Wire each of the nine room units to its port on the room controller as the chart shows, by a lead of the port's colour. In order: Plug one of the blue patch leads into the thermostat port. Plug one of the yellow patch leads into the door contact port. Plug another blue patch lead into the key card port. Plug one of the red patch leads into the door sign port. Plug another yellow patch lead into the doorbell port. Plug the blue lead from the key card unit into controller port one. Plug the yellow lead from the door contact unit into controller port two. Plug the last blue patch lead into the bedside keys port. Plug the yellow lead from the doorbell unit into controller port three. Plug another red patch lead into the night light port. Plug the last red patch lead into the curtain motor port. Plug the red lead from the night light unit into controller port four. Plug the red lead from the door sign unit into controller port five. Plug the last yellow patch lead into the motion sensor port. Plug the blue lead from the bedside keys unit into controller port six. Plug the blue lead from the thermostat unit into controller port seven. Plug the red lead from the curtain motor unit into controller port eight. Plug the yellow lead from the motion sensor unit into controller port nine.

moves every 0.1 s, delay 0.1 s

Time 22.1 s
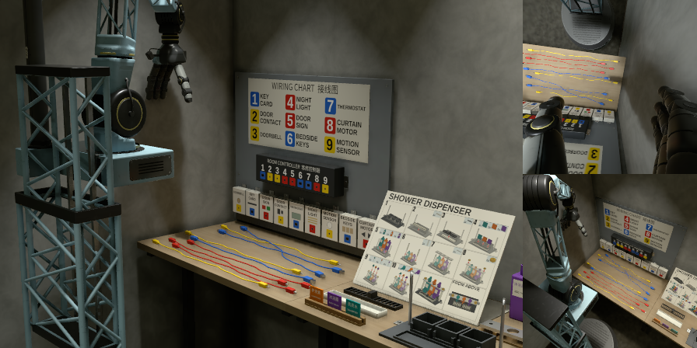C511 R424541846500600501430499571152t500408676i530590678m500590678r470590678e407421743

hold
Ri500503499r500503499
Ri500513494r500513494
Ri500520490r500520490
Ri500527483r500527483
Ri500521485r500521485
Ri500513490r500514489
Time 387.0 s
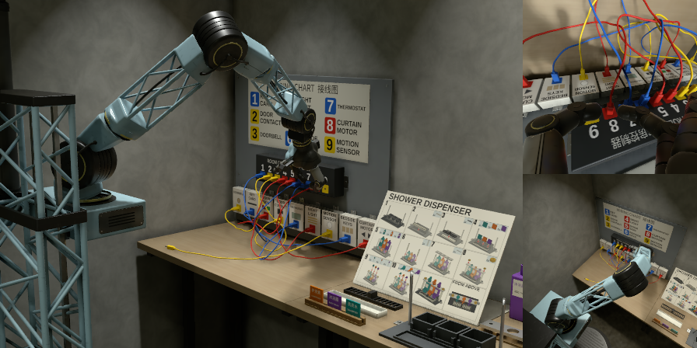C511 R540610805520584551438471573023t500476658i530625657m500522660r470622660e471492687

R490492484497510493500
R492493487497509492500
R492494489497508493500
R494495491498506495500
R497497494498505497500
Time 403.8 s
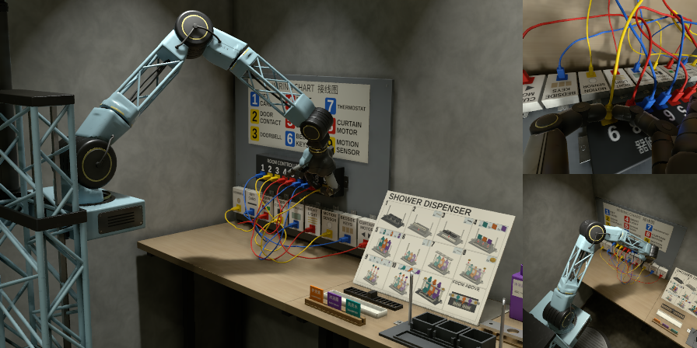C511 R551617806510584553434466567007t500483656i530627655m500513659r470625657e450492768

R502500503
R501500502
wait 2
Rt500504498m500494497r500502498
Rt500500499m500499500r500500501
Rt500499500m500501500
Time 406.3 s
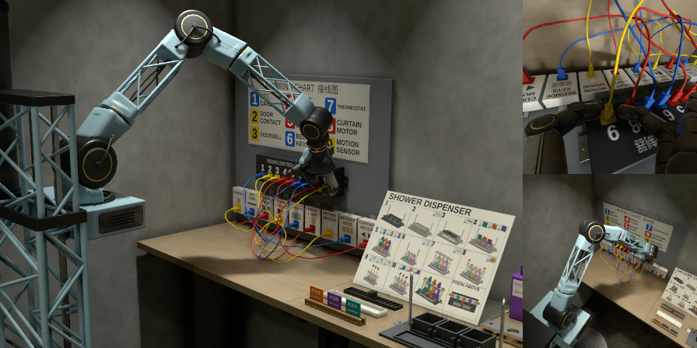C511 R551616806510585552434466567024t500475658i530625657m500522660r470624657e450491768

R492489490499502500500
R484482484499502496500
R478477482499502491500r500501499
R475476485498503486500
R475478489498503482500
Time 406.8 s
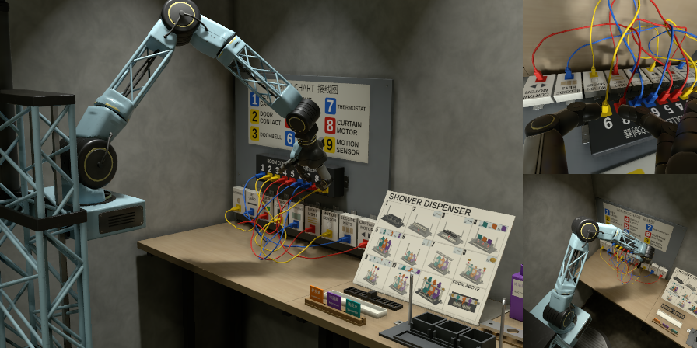C511 R543607798522583551433475570024t500475658i530625657m500522660r470624657e436478762

R476482493498504481500
R477484493498504482500
R478486495497504486500e469477472
R479488497498504490500
R480489499499503492500
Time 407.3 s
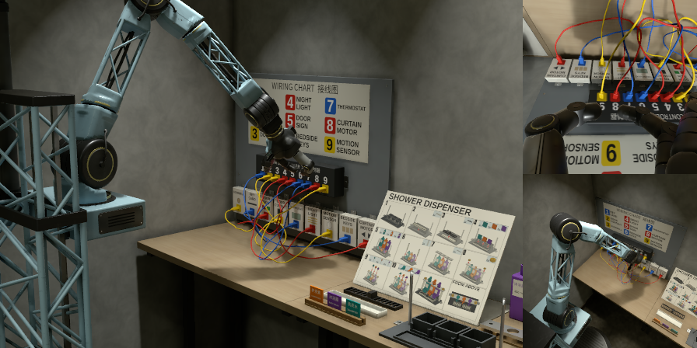C511 R531598795549574546434497575024t500475658i530625657m500522660r470625657e418464748

R480490500499502493500
R480490500499502493500
R475489501500502494500e474490491
R465488505501502497500e474487477
R458486507501501499500e473485466
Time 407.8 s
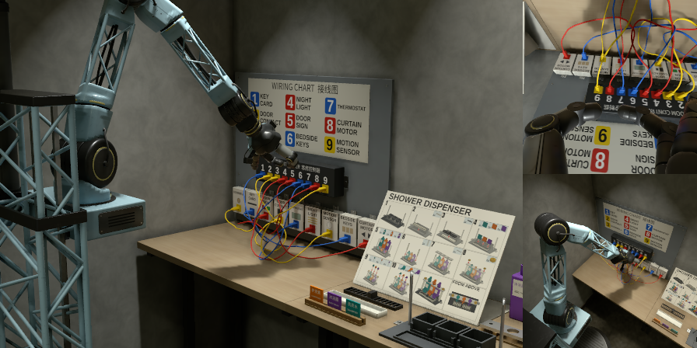C511 R518592796558569544437504577024t500475658i530625657m500522660r470625657e404459742

R457486509501500501500e474487465
R459488511502499502500
R468492509502499503500
R479494505
R490497503
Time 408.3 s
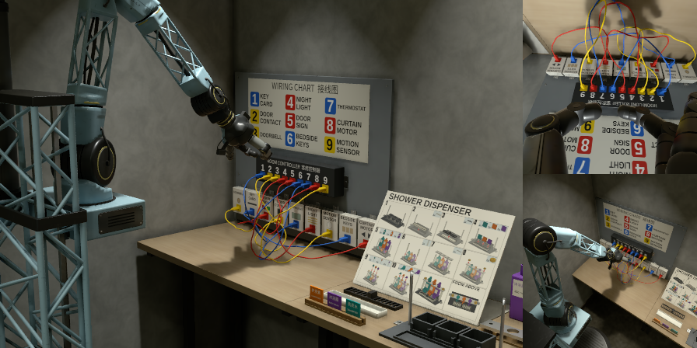C511 R500587800556569546437501577024t500475658i530625657m500522660r470625657e394454727

R496499502500499501500
hold
hold
hold
hold
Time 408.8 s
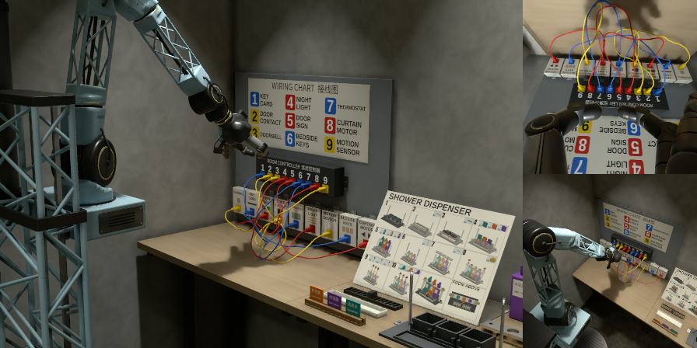C511 R499586800555569546436500577024t500475658i530625657m500522660r470625657e394454726

hold
hold
hold
R500500500
hold
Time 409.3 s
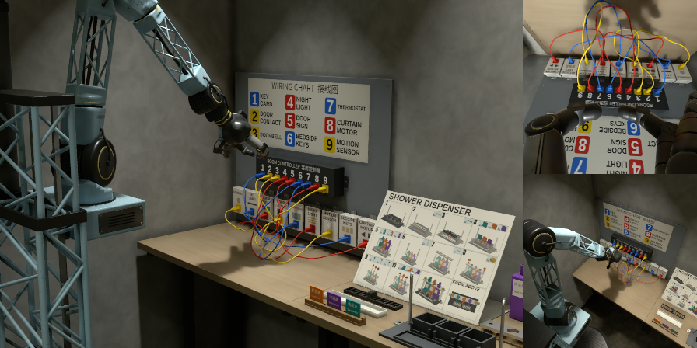C511 R499586800555569546436500577024t500475658i530625657m500522660r470625657e394454726

hold
hold
hold
hold
hold
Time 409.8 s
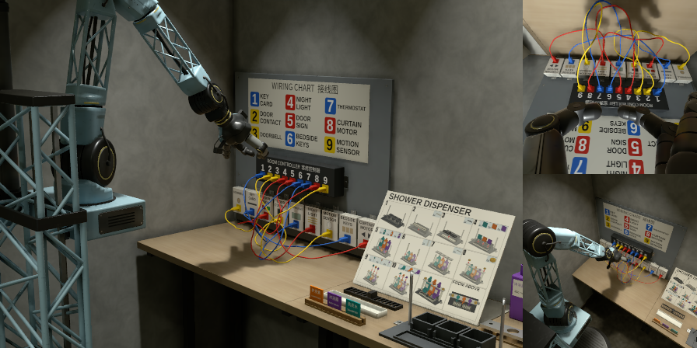C511 R499586800555569546436500577024t500475658i530625657m500522660r470625657e394454726

done
